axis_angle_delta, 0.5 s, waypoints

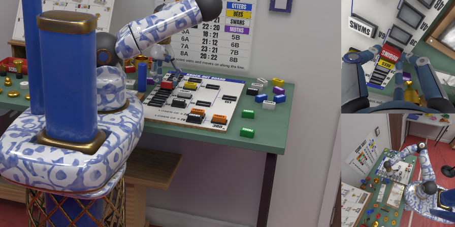R 452 -75 57, -2 -1 -100, 4 100 -1, 31, tips 0 -48 147, 8 7 146, -8 7 146. Base. Camera -1269 -551 764, 88 22 -43, 26 -96 4

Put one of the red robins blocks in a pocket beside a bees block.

position: 0.2 0.5 -0.5; rotation: 0.26 -0.12 0.96 2.2; gripper: 1.5; thumb: 0.0 0.9 -0.1; index: 0.1 -0.5 -0.1; middle: -0.1 -0.5 -0.1
base: 0.0 0.0 0.0
